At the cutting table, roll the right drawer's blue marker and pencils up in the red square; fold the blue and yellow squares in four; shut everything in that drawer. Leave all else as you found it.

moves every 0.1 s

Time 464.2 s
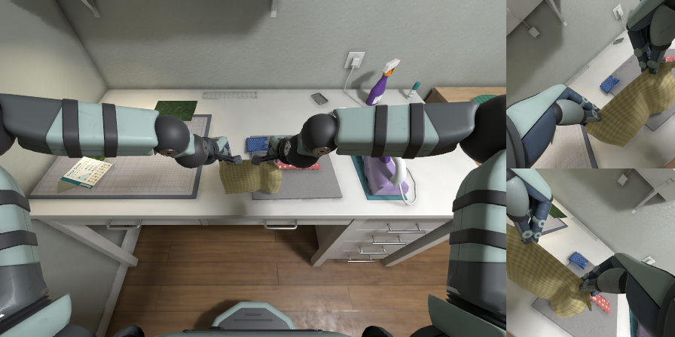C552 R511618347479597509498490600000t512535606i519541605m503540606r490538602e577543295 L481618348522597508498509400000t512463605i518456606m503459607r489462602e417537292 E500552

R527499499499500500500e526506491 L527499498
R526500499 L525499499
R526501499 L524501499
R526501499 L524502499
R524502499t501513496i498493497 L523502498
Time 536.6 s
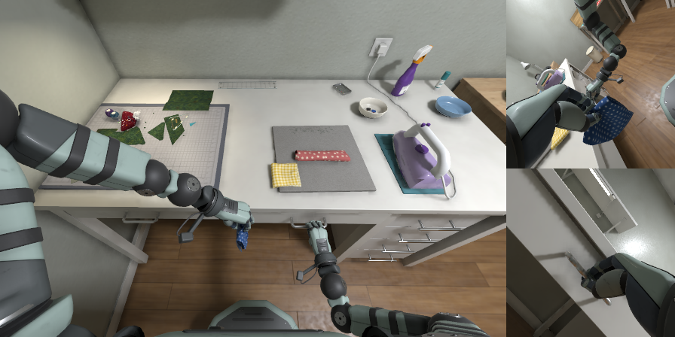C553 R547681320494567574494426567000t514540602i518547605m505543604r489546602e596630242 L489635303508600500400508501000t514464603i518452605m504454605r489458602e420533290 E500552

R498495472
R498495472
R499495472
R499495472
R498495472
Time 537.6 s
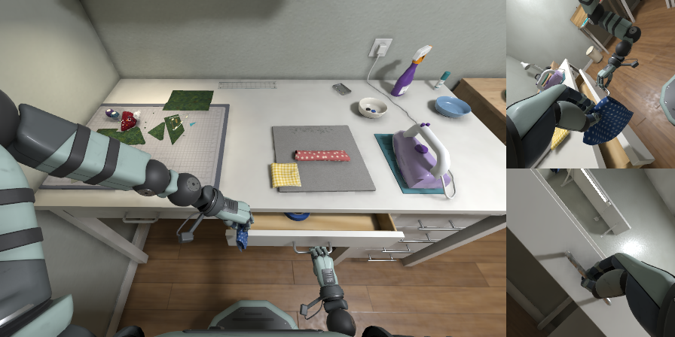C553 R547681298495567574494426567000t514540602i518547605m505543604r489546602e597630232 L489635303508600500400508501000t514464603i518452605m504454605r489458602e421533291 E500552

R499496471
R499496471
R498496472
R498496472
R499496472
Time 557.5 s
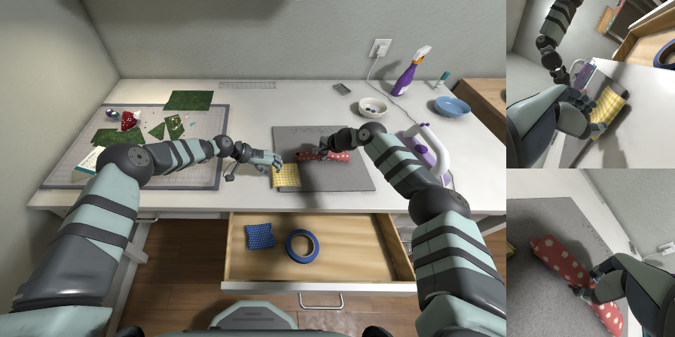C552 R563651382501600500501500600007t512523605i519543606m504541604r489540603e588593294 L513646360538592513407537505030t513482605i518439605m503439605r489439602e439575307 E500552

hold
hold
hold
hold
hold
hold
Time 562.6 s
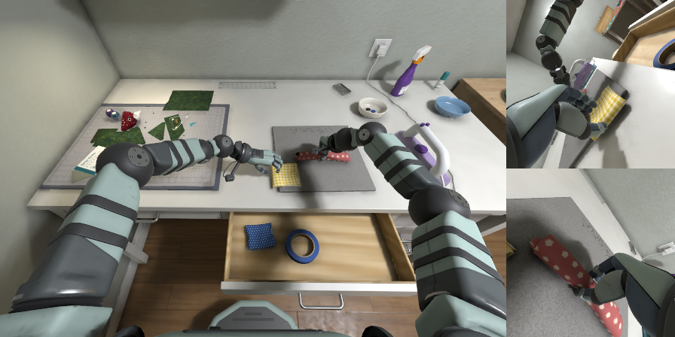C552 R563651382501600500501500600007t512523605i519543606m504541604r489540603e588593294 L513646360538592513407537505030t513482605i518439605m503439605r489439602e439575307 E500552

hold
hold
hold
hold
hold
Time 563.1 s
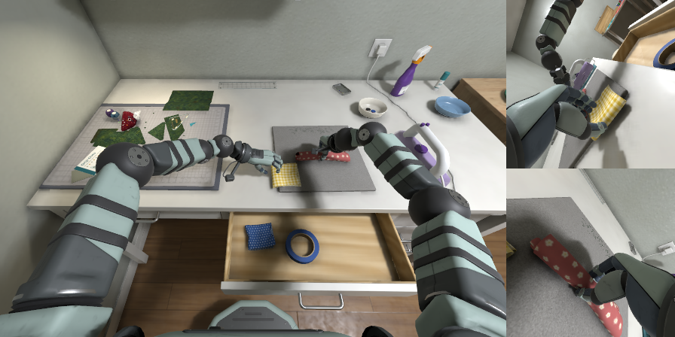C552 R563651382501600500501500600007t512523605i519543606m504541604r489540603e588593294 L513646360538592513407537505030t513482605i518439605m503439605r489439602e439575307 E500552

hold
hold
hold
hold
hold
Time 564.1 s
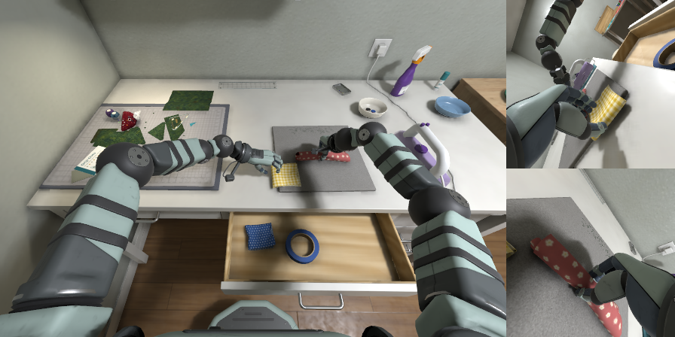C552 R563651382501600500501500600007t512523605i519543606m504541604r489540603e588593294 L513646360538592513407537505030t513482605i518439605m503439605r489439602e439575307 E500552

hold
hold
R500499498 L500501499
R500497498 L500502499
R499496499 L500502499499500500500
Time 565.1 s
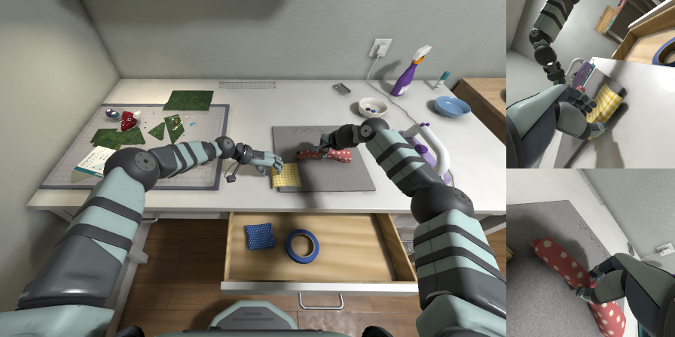C552 R562648382501600500501500600005t512524605i519543606m504541604r489540603e588591294 L514649360537592511407537504030t513482605i518439605m503439605r489439602e441579307 E500552

R500492499 L501505498499500500500
R500492499 L501504499499500500500
R500492499 L501504498
R500493498 L500504498499500500500
R500494498 L500502499
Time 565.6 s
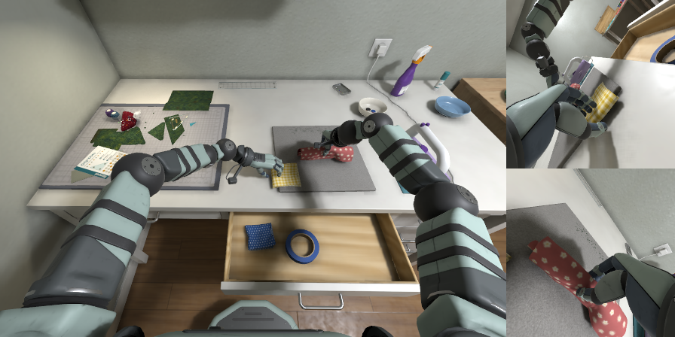C552 R563645382501600500501500600005t512524605i519543606m504541604r489540603e588589294 L515652360537592509407537504030t513482605i518439605m503439605r489439602e443582306 E500552

R500496498 L500501499
hold
R499498499 L499500498
hold
hold
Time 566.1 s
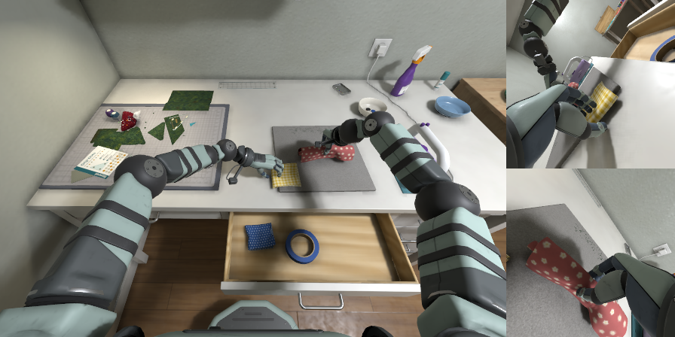C552 R563644382501600500501500600005t512524605i519543606m504541604r489540603e589589294 L515653360537592509407537503030t513482605i518439605m503439605r489439602e443583306 E500552

hold
hold
L499498498
L499498497
hold
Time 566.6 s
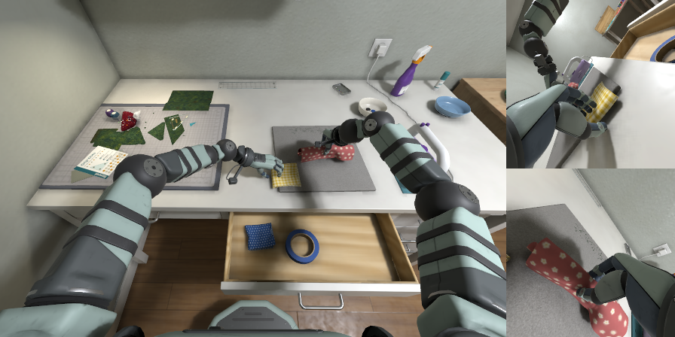C552 R563644382501600500501500600005t511524605i519543606m504541604r489540603e589589294 L515653360537592509407537503030t513482605i518439605m503439605r489439602e443583306 E500552

hold
hold
hold
hold
hold
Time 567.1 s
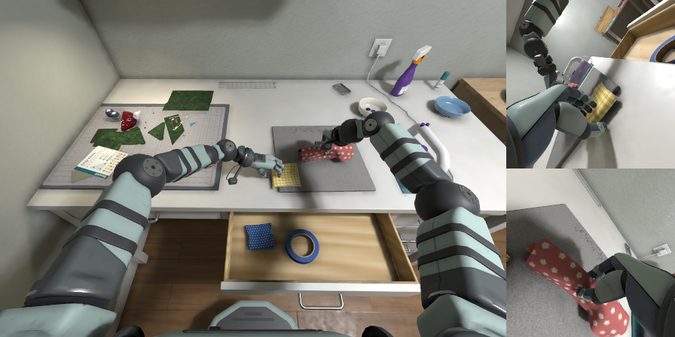C552 R563644382501600500501500600005t511524605i519543606m504541604r489540603e589589294 L515653360537592509407537503030t513482605i518439605m503439605r489439602e443583306 E500552

hold
hold
hold
hold
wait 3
R500494498 L499499498500500498500t500498500i500501500m500502500r500502500
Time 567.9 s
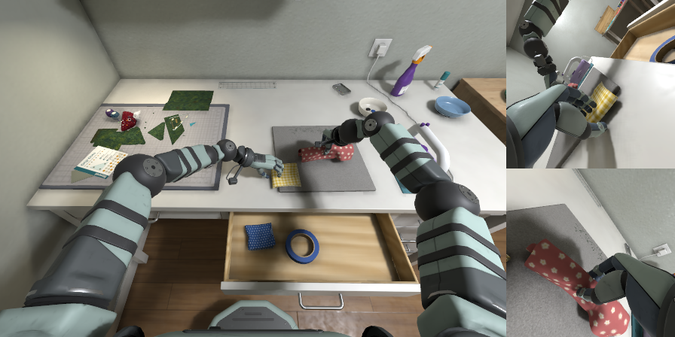C552 R563644382501600500501500600005t511524605i519543606m504541604r489540603e589589294 L515653360537592509407537503030t513482605i518439605m503439605r489439602e443583306 E500552

R501489497 L500499499500501496500t500496500m500501500r500505500
R502485496 L501499499500501494500t500492498i500504499m500503499r500506500
R503483495 L501499498500501494500t500497500i500502500m500503500r500502500
R505484493 L501500498500500494500t500498500i500504500m500505500r500502500
R506486491 L500500498500500494500t500498501r500502500
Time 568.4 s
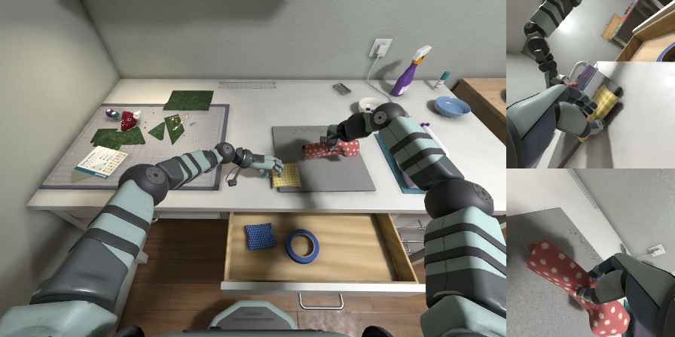C552 R565637381501600500501500600005t511524605i519543606m504541604r489540603e591586293 L516653360546589508411546504021t513477604i518442605m503443605r489444602e443589305 E500552

R507489488 L501499498500501494500t500498500i500504500m500504500
R509491485 L500499498500500495500t500497500i500501500m500501500r500504500
R510493482e512503490 L501499497t500493498i500504499m500503499r500505500
R510494480 Lt501488497i500506499m500504499r500505500
R510495478 L501497498t501489497
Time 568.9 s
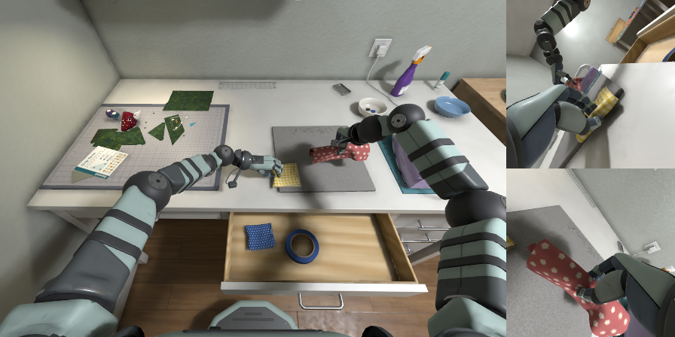C552 R571633372501600500501500600005t511524605i519543606m504541604r489540603e598586287 L517653360551585507414551504006t513467603i518449604m503449604r489450602e443593304 E500552

R510495477 Li500504499r500502500
R509496478 L500497498501500501500t500495498i500504499m500503499r500502500
R508497478e514496486 L500497498r500502500
R506498479e513493487 L500496498500500501500t500497499
R505499479e512495487 Lm500502500
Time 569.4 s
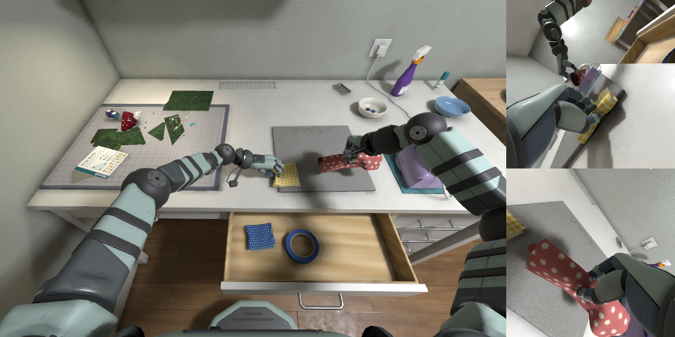C552 R576632361501600500501500600005t511524605i519543606m504541604r489540603e607584279 L518652360550586508414550505000t514464602i518451604m503451604r489453602e443591305 E500552

R505499479e511500486 L499497498t500497499r500501500
R506499478 L499497498
R506499478 Lt500496499i500504499r500501500
R505499478e512492484 L499498498m500502499
R504500478 Lr500501500
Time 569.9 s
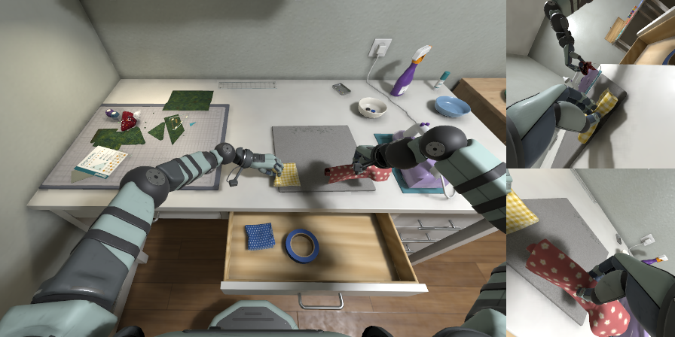C552 R579632351501600500500500600005t511524605i519543606m504541604r489540603e614582270 L518651360550586508413550504000t514464602i518451604m503451605r489454602e442590305 E500552

R505500478 Lt500495499r500501500
R504500477
R504500477 Lm500502499
R504500478 Lt500495498i499505498m500503499r500501500
R503500479
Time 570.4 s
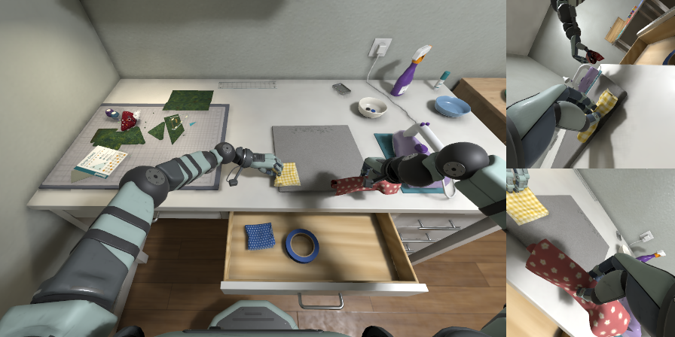C552 R581632339501600500501500600005t511524605i519543606m504541604r489540603e619579260 L517651360550586508413550504000t514463603i518451605m503452604r489455602e442590305 E500552

R502500479
R502500479
R502501480
R502502481
R501503480
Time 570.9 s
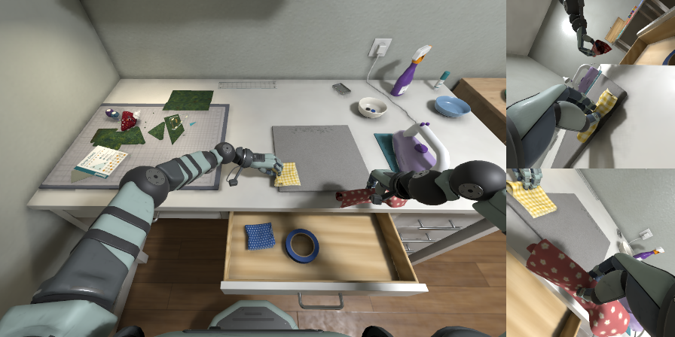C552 R583633328501600500501500600005t511524605i519543606m504541604r489540603e622577250 L517651360550586508414550504000t514463602i517451605m503452604r489456602e442590305 E500552

R500505480
R500508480
R501511480
R501514480
R501516482
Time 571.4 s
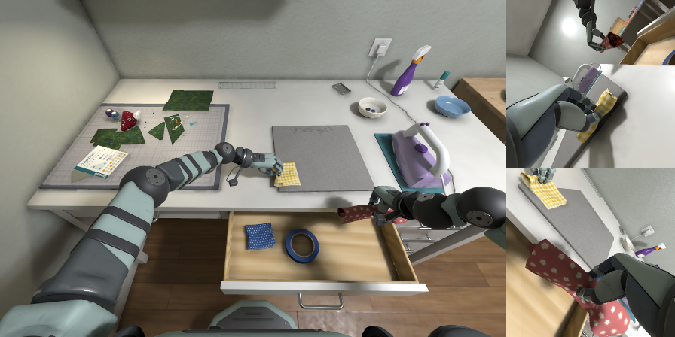C552 R584639318500600500501500600005t511524605i519543606m504541604r489540603e624574241 L517651360550586508414550504000t514463602i517451605m503452604r489456602e442590306 E500552

R500517485
R500518487
R500517492
R499517495
R499517497
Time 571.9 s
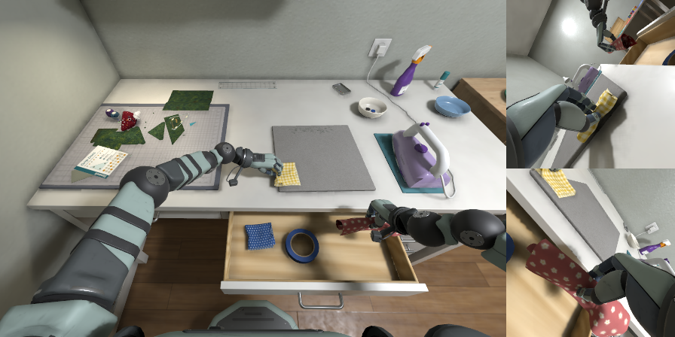C552 R584649313500600500501500600005t511524605i519543606m504541604r489540603e624574237 L517651360550586508413550504000t514463602i517451605m503452604r489456602e442590306 E500552

R499517498
R499518498
R500519498
R500520498
R499520498
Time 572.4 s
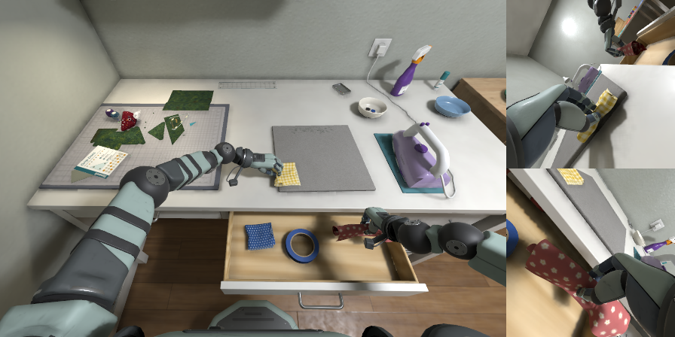C552 R584660313500600500501500600005t511524605i519543606m504541604r489540603e624576239 L517651360550586508413550504000t514463602i517451605m503452604r489456602e442590306 E500552

R499521498
R499521498
R499520499
R499518499
R499515499
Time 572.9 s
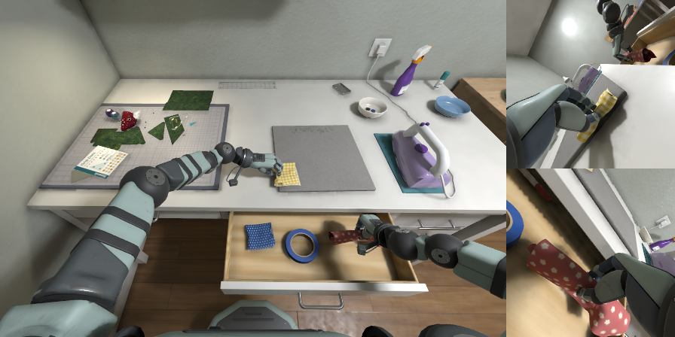C552 R584671312500600499501501600005t511524605i519543606m504541604r489540603e623581242 L517651360550586508413550504000t514463602i517451605m503452604r489456602e442590305 E500552

R499511499
R500506499
hold
R499499499500499499500
hold
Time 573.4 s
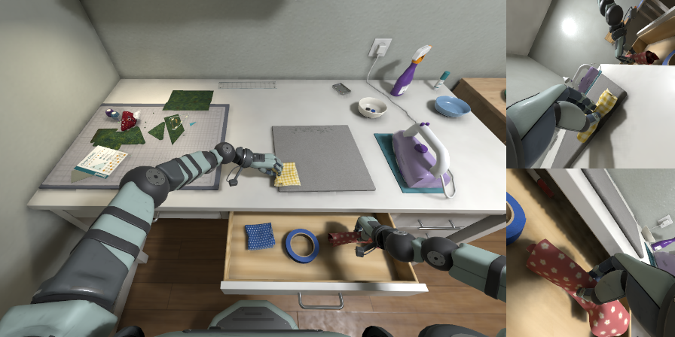C552 R584673312501600499500501600005t511524605i519543606m504541604r489540603e623582243 L517651360550586508413550504000t514463602i517451605m503452604r489456602e442590306 E500552

hold
hold
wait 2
R499500499 L499494498500500501500
R499502498 L499488498500500503500
R499505497 L500482498500500505500
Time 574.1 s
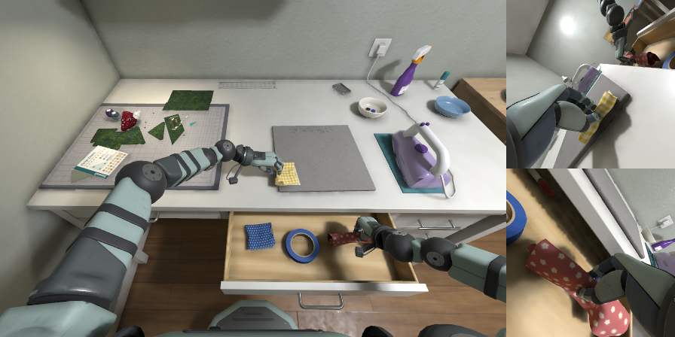C552 R584674312501600500500500600005t511524605i519543606m504541604r489540603e623583243 L517648360548587508413548504000t514463602i517451605m503452604r489456602e442587306 E500552

R499506497 L501479497500500506500
R500506496 L503476495500499507500
R500506495 L506474494500499508500
R499506494 L508474492500499509500
R499506494 L507476490500499509500
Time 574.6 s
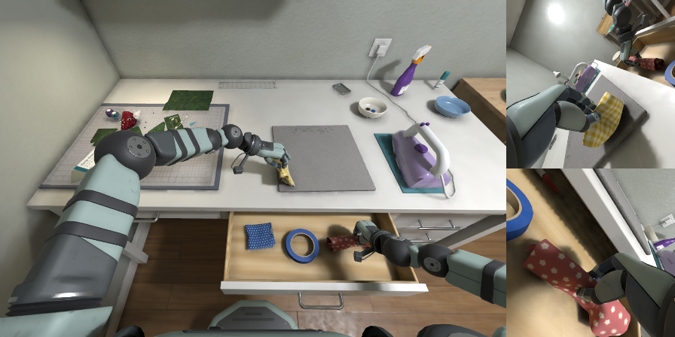C552 R584678310501600499500501600005t511524605i519543606m504541604r489540603e623584244 L520635357535593508406534503000t514463602i517451604m503452604r489456602e443568307 E500552

R499505493 L503477488500500508500
R499504492 L500479485500500508500
R499504492 L499480481500499507500
R499504492 L498481477500499506500
R499504491 L498486475500500506500
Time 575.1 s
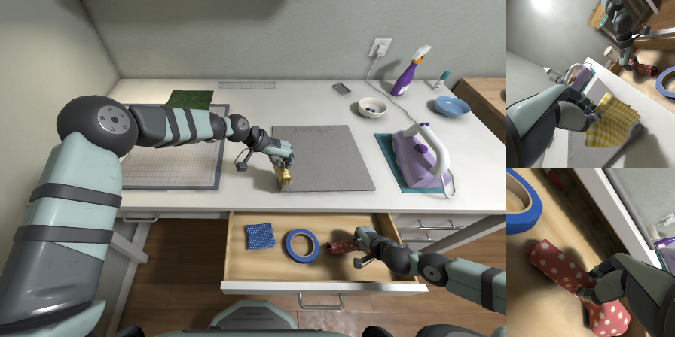C552 R584681307501600499500501600005t511524605i519543606m504541604r489540603e623585243 L520625348522597509402522502000t514464602i517451604m503452604r489456602e444549304 E500552

R499503491 L498491475500500506500
R500503491 L498495475500500504500
R500503491 L497499474
R499503491 L497501473e493491496
R499502492 L497501473
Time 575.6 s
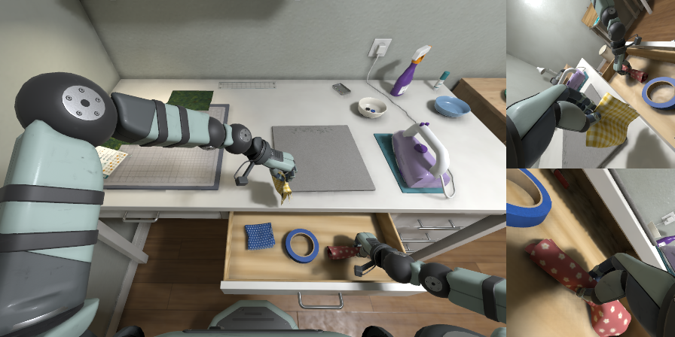C552 R584683302500600499500501600005t511524605i519543606m504541604r489540603e623585242 L519624335517598509402517502000t514464602i517451604m503452604r489456602e443539300 E500552

R499502492 L497501473
R499502492 L498502472
R500502494 L498503472
R500501495 L498503472
L498504473
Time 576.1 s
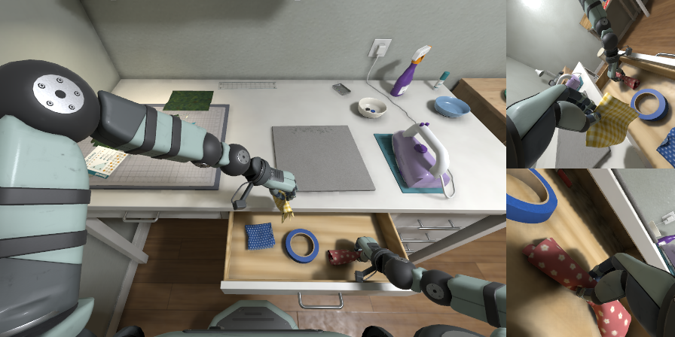C552 R584684300500600499501501600005t511524605i519543606m504541604r489540603e623585241 L519626321517598509402517502000t514464602i517451604m503452604r489456602e441535297 E500552

L498504474
L499505475
L499506476
L499508476500500499500
L499510476500500498500
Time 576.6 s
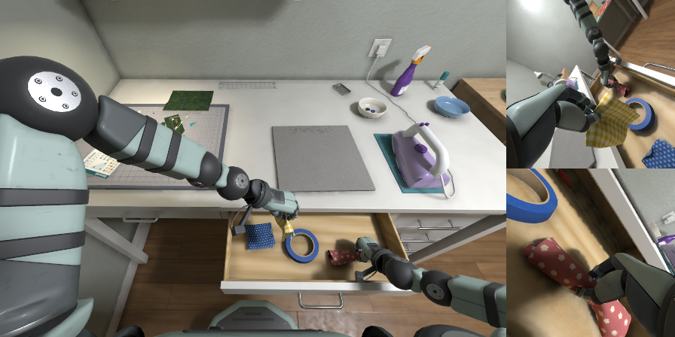C552 R584684300500600499501501600005t511524605i519543606m504541604r489540603e623585241 L518630308518598509402518502000t514464602i517451604m503452604r489456602e441533296 E500552

L499513476
L499517476500500498500
L499519478
L499520481500500498500
R499500499 L499521484500500498500
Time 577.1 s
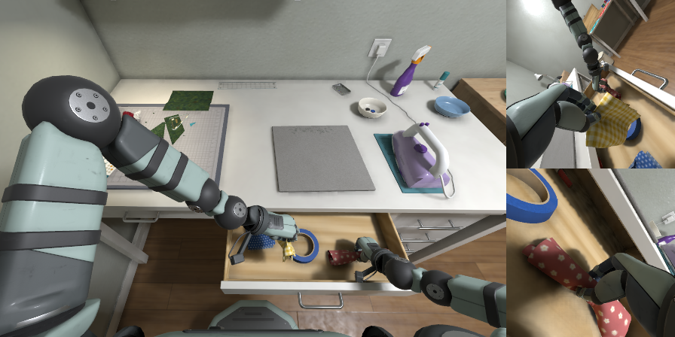C552 R584684300500600499501501600005t511524605i519543606m504541604r489540603e623585241 L518639297521597509402521502000t514464602i517451604m503452604r489456602e443540300 E500552

L498522487500500498500
L499522492
L499522495500501499500
L499523497
L499525497500500499500
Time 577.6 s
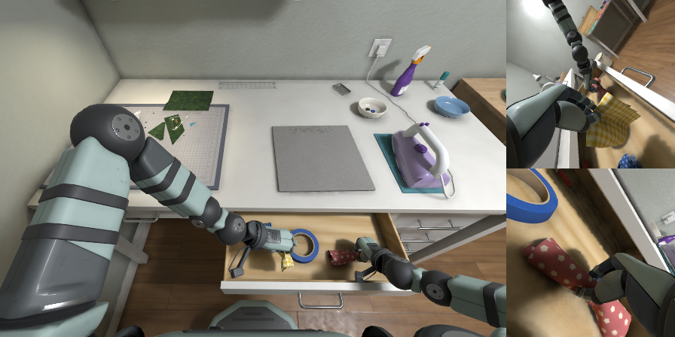C552 R584684300500600499500501600005t511524605i519543606m504541604r489540603e623585241 L518652294523597509403523503000t514464602i517451604m503452604r489456602e445553305 E500552

L499523498
L499521498500500499500
L500517499
L499514499e498517502
L499508499
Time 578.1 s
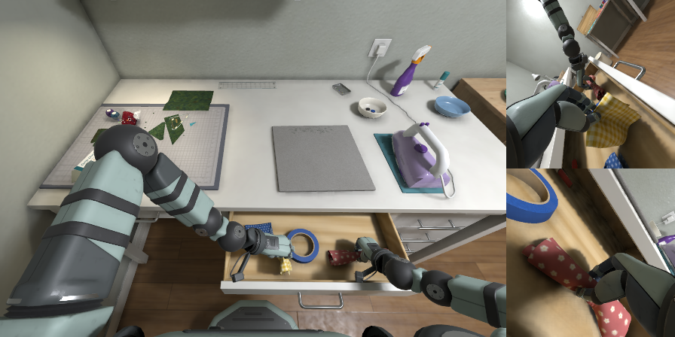C552 R584684300500600499501501600005t511524605i519543606m504541604r489540603e623585241 L518661294524597508403524503000t514464602i517451604m503452604r489456602e445565307 E500552

hold
hold
hold
hold
L499499500
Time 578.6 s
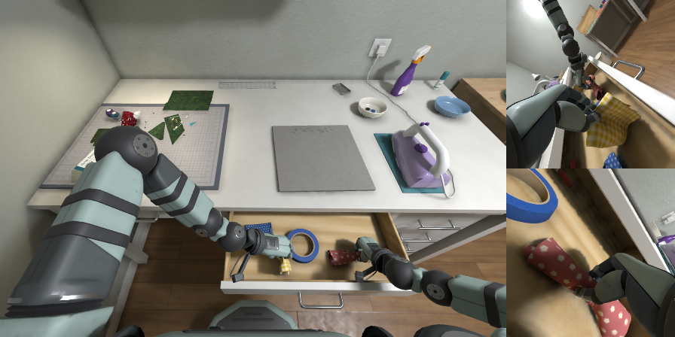C552 R584684300500600499501501600005t511524605i519543606m504541604r489540603e623585241 L518662294524597508403524503000t514464602i517451604m503452604r489456602e445565307 E500552

hold
hold
L500500500
hold
hold
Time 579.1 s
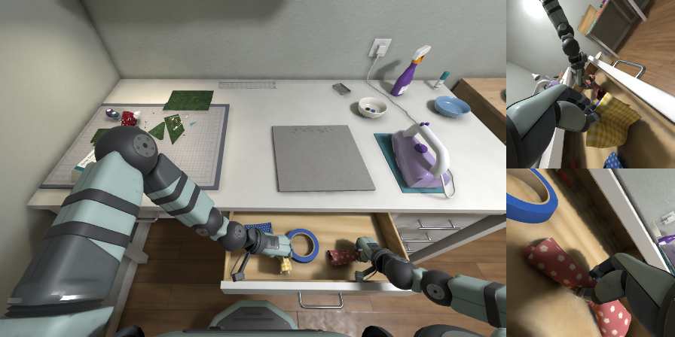C552 R584684300500600499500501600005t511524605i519543606m504541604r489540603e623585241 L519662294524597508403524502000t514464602i517451604m503452604r489456602e445565307 E500552

L499499499
hold
hold
hold
hold
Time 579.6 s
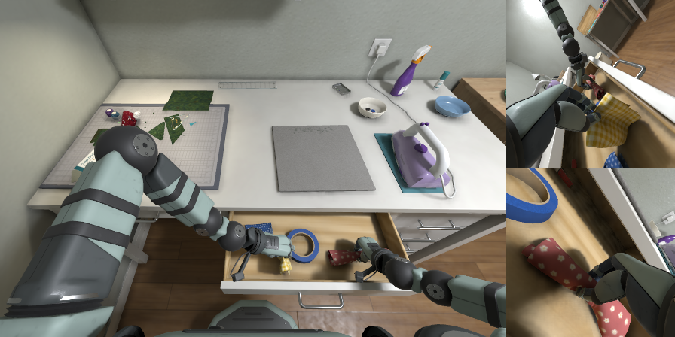C552 R584684300500600499500501600005t511524605i519543606m504541604r489540603e623585241 L518662294524597508403524503000t514464602i517451604m503452604r489456602e445565307 E500552

hold
hold
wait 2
Ri498492497m500499500r500499499 L499502499
Rt502514497i499497498m500502500r500503499 L498505498
Rt502507499i500505500m500507501r500508500 L497507498
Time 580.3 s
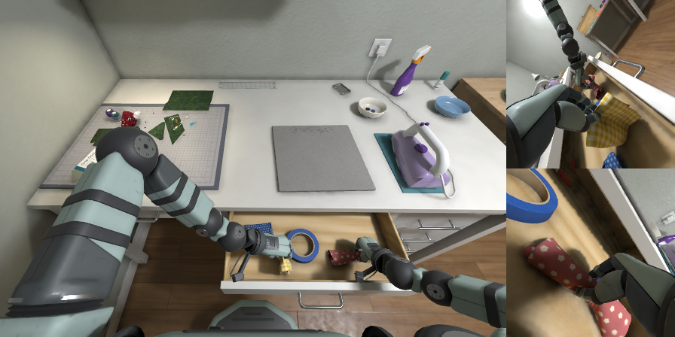C552 R584684300500600499500501600006t511524605i518544606m504541604r489540603e623585241 L518663294524597508403524502000t514464602i517451604m503452604r489456602e445566308 E500552

Ri500504500r500506499 L495507499
R499499499t502504499i500508499m500509501r501510500 L492507498
Rt502507499m500502501r501504500 L489506498500500499500
Rt501503499i500509497m500504500r500505500 L487506498
Ri500501499m500501500r500501500 L487506498500500500500
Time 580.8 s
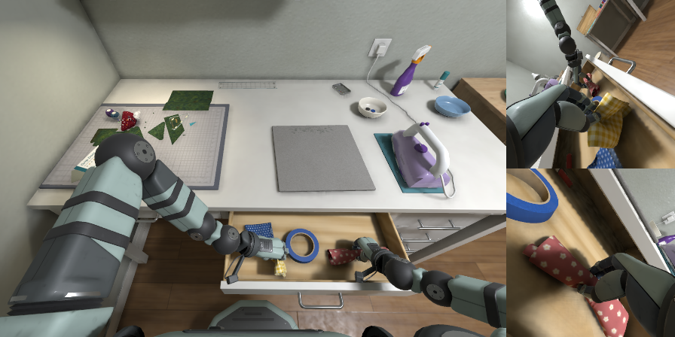C552 R584684299500600499500501600009t513529604i518552605m504550606r490550602e623585241 L514667293524597508403524502000t514464602i517451604m503452604r489456602e441570308 E500552

Rt500496500i500502500m500504500r500504500 L488506498
Ri500499500r500503500 L489507498500500501500
Rt500493500i500503500m500505500r500506500 L489507498500500502500
Rt500498500i500501500m500501500r500501500 L489507499501499502500
Rt500496500i500504500m500504500r500504500 L489508499501499502500
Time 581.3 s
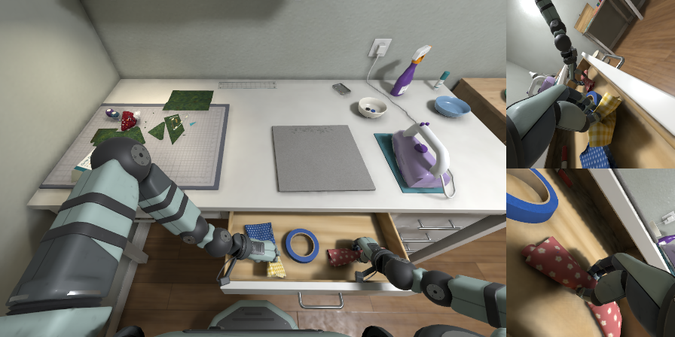C552 R584684299500600499501501600019t513524604i518555605m503555605r490556602e623585241 L508670293522597509402522502000t514464602i517451604m503452604r489456602e439572308 E500552

Rt500498500i500501500m500502500r500501500 L489508498500500502500
Rt500495500i500505500m500505500r500505500 L489508499500500503500
Rt500498500i500501500m500501500r500501500 L490508499500500504500
Rt500496500i500504500m500504500r500504500 L490508498500500504500
Rt500498500i500501500m500501500r500501500 L491508498500500503500
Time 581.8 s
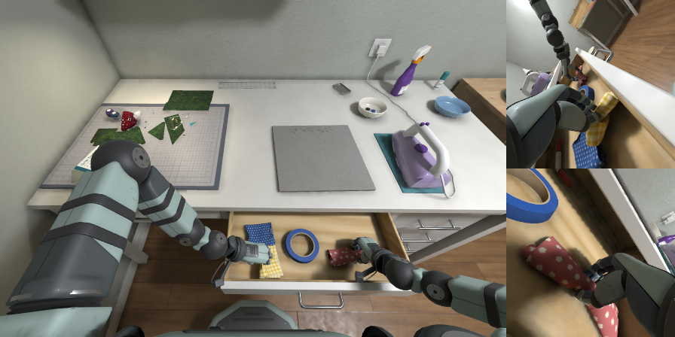C552 R584684299500600499501501600026t513520604i518559605m503559605r489559602e623585241 L503675292516598509401516502000t514464602i517451604m503452604r489456602e438573308 E500552

Rt500495500i500504500m500505500r500505500 L491508498500499503500
R499498499t500498500i500501500m500501500r500501500 L492508499500499504500
Rt500496500i500504500m500504500r500504500 L493508498500500504500
Rt500499500i500501500m500501500r500501500 L495507498500500504500
Rt500496500i500505500m500505500r500505500 L496505499500500503500
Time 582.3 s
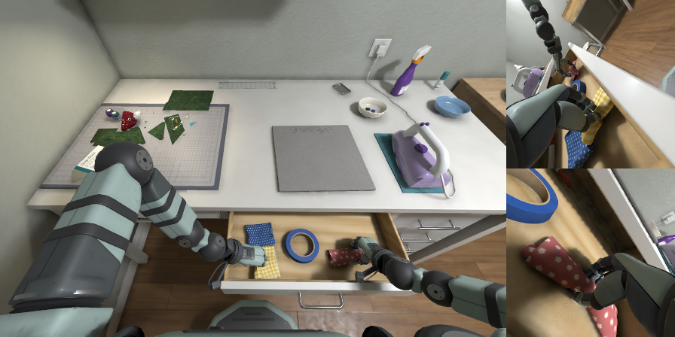C552 R584683299500600499501501600034t512516604i518563605m503563606r489563602e623584241 L499679292510599509401510501000t514464602i517451604m503452604r489456602e439575308 E500552

Rt500493500i500507500m500507500r500507500 L497504499500500502500
Rt500492500i500508500m500508499r500508500
hold
Rm500503500
hold
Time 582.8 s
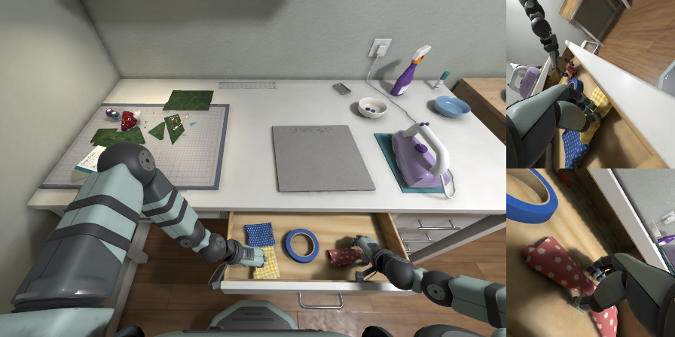C552 R584683299500600499501501600051t512508604i518571605m503572605r489572602e623584241 L498681292508599509400508501000t514464602i517451604m503452604r489456602e440575308 E500552

hold
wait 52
R499496499t500498500i500502500m500501500r500502500 L499500500501500502500t500496499i500505499
R499493498t500499500i500501500r500501500 L499501500t499500500i500502500m501500500r500497500
R500491498t500496500i500504500m500504500r500504500 L499500499500499502500t499508502i500497501m500495501r500492500
R500490498501500500500t500499500i500501500m500501500r500501500 L499500498500499503500i500498501m500497501r500494500
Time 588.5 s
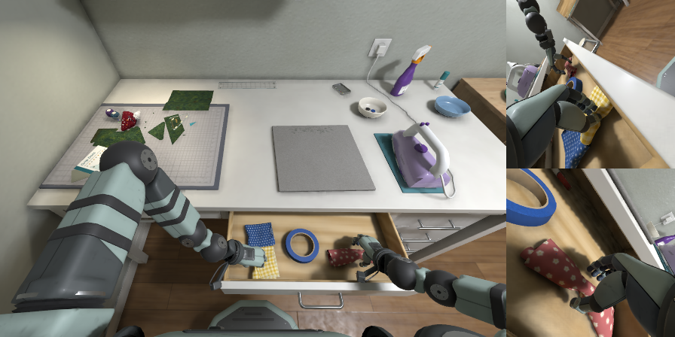C552 R584681299500600499501501600054t512506604i518573605m503573605r489573602e623583240 L498681292505599509400505501001t513465603i517451605m503451605r489453602e441574308 E500552

R499487498t500497500i500503500m500502500r500502500 L499499499500500503500t499512502i500494501m500494501r500492500
R499486497502500500500t500499500i499501500 L499499499500500502500t500504500i500499500m500499500r500498500
R499485498502499500500t500498500 L498498500500500502500t500505500i500496500m500496500r500496500
R499485498502499500500t500499500 L498497499500500502500t500500499i500500499m500500499r501500500
R499484499502499500500 L498495499t500504500i500496500m500497500r500497500
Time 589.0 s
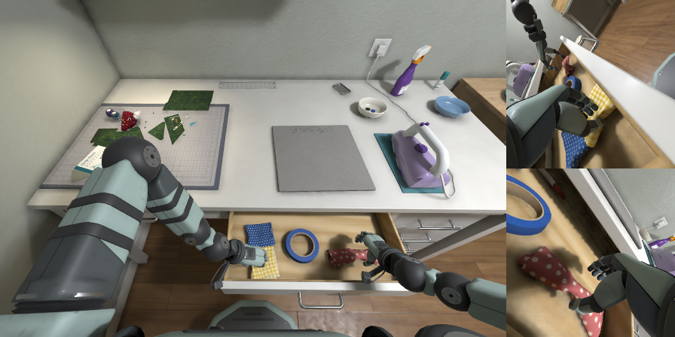C552 R584673299500600503500497600059t512504604i517575605m503575605r489575602e624578236 L498680292500600509400500500016t513475604i517447605m503446605r490446602e444572308 E500552

R499485498502500500500 L498494499t500501500i500499500m500499500r500499500
R499486498502500500500 L498492499t500505500i500495500m500495500r500495500
R499487498503499500500t500501500i500499500r500499500 L498491499t500507500i500493500m500493500r500493500
R499488498503499500500m500499500 L498489499t500507500i500493500m500493500r500493500
R499489497503499500500t500502500i500498500m500498500 L498486499
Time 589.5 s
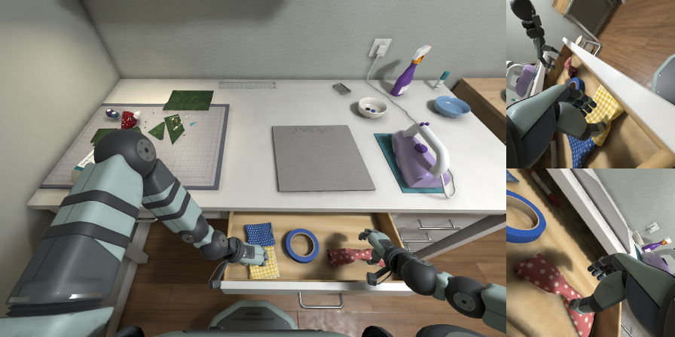C552 R584667298500600507499493600058t512504604i517574605m503575605r489575602e624574232 L497675292500600509400500500031t512482604i517438605m503439605r490438602e443567308 E500552

R499489497504499500500t500504500i500497500m500499500r500499500 L497483499500500499500
R499490496505499500500t501509500i500495500m500498500r500498500 L496480500500500498500
R499490496505499500500t500501500i500499500m500499500 L493476499500500498500
R499491495505499500500t500504500i500497500m500497500r500497500 L491474499500500498500
R499491495505499500500t500498500i501500500 L488472499500500498500
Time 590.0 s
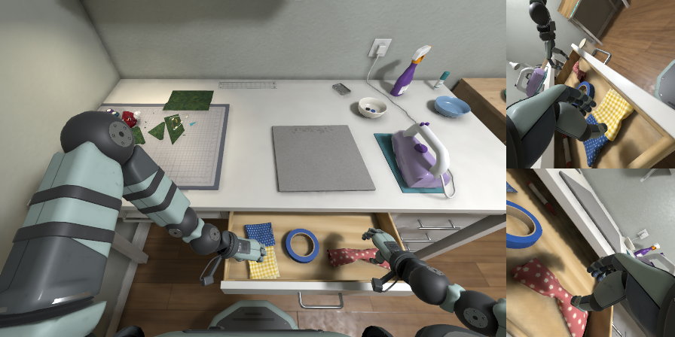C552 R584662297500599516497484599049t513509604i517570605m503572605r489572602e624571228 L494663292504600509400503500033t512483604i517437605m503438605r489437602e438557306 E500552

R500491494505499500500t500501500i500498500 L485470499500501497500
R500491494505499500500i500499500m500498500r500498500 L482470499e473475487
R499492494505499500500t500501500i500498500e500495499 L479471499500500498500e471475485
R499492494505499500500t500502500r500498500 L476474499500500497500e471476483
R499493494505499500500t500507500i500496500m500498500r500497500 L474477500e472478481
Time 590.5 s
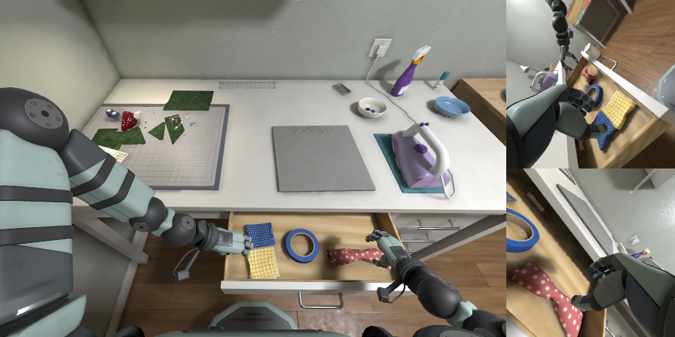C552 R584657295499597525495475597046t513510604i518568605m503570605r489569602e624568226 L484649292508599509400508501033t512483604i517437605m503438605r489437602e425543299 E500552

R499493493505499500500t500502500i500499500m500497500r500498500 L474480500
R500494492505499500500t500504500i500497500m500498500r500498500 L476483499
R500495493505499500500t500499500i500499500m500498500 L479487499
R500496494504499500500m500498500r500498500 L482491499
R499496495503499500500 L486494500
